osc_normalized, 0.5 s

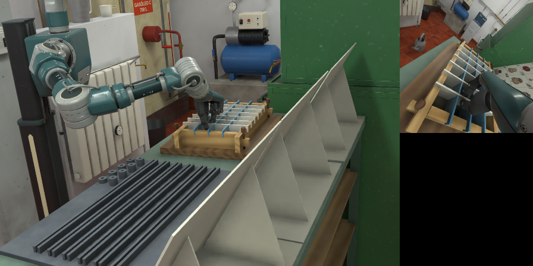R 579 -240 79, 4 4 -100, 36 93 5, 5, tips 14 34 125, 23 52 126, 6 56 125, -10 43 56, -22 42 51. Base. Camera 719 -1637 551, -11 94 -34, 99 9 -7

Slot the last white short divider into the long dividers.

[0.000, 0.000, 0.000, 0.000, 0.000, 0.000, 0.73, 0.006, 0.000, -0.003, -0.001, 0.011, -0.010, 0.000, 0.010, 0.000, 0.002, -0.021, 0.042, 0.003, -0.013, 0.043, 0.000, 0.000, 0.000]
